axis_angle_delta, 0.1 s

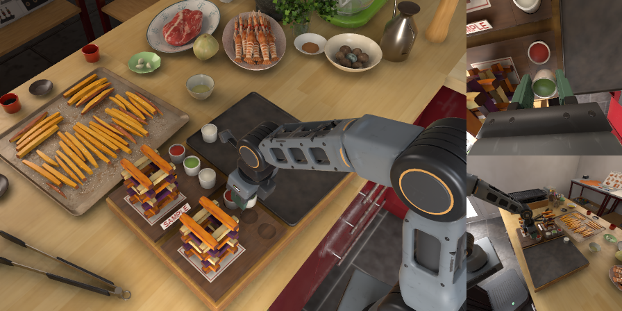R 442 -101 129, 17 -4 -98, -25 -97 0, 40. Camera 196 384 930, 31 -54 -78, -87 -49 -1

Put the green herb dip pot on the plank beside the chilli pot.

position: -0.5 0.8 -0.5; rotation: 0.82 0.57 0.05 0.2; gripper: 3.5
